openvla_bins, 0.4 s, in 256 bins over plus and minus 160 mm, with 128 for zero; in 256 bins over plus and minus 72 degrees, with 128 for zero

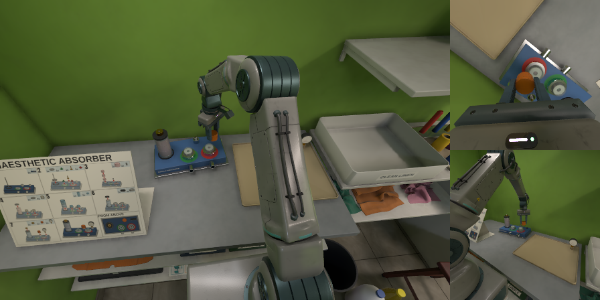R -51 -66 864, -1 68 73, -58 59 -56, 37. Base. Camera 723, 0 -68 -73

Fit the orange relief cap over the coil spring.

108 118 132 128 108 106 62 128 128 128
